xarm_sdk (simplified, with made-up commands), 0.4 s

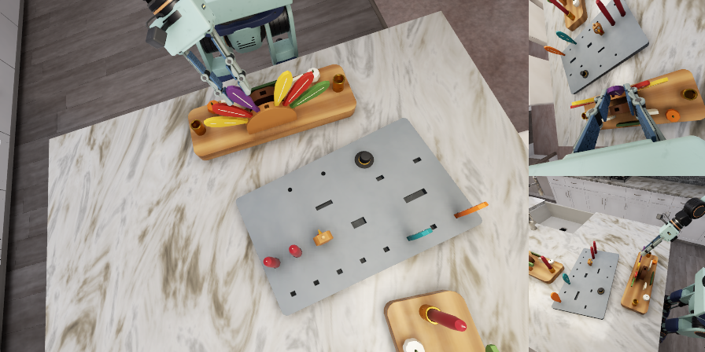R 431 -14 202, 47 34 -82, 8 -94 -34, 33. Camera 811 76 700, -33 -11 -94, 16 97 -17
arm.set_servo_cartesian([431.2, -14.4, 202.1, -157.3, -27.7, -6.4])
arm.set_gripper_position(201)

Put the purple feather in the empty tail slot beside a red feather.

arm.set_servo_cartesian([431.0, -10.7, 192.9, -157.3, -27.7, -6.4])
arm.set_gripper_position(168)
